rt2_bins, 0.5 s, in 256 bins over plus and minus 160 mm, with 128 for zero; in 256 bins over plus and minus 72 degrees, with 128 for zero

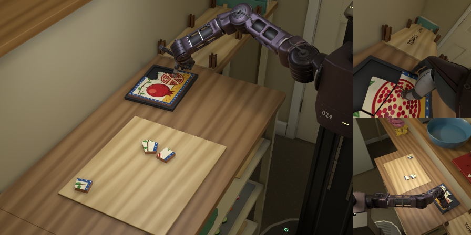R 52 -725 35, 7 -29 -95, -97 -23 0, 34, tips 12 8 104, 12 70 105, 6 38 53, -9 36 47, -18 35 43. Base. Camera 1324 502 1138, -57 -56 -60, -70 71 1

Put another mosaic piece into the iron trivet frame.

0 126 137 145 130 129 127 130 128 125 128 128 132 128 128 128 132 128 126 132 128 126 131 128 128 128
